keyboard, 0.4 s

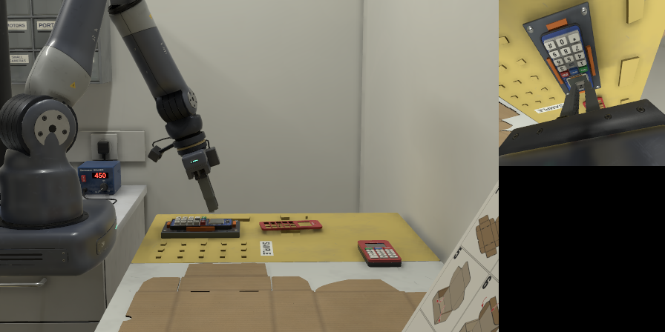R -81 332 1466, 31 95 1, -3 0 100, 13. Base. Camera 393, 0 17 99, 100 1 0

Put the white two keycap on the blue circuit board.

> a25 f8 s8 e2 x4
